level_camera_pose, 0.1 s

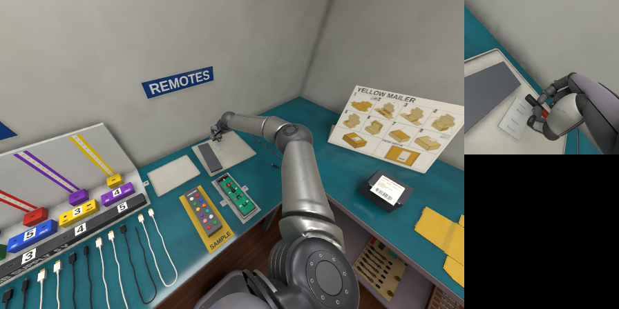R -81 531 606, -3 100 4, -56 -5 83, 1, tips 15 28 90, 16 46 92, 5 37 55, -8 34 50. Base. Head -36 47. Camera 591, 0 73 68, 100 0 0
R480633401497600504444495583001t500500500i500500500m500500500r500500500 B500500500 E500500

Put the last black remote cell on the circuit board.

R485627388497600503429496570000t501504498i501496498m500500499r500500498
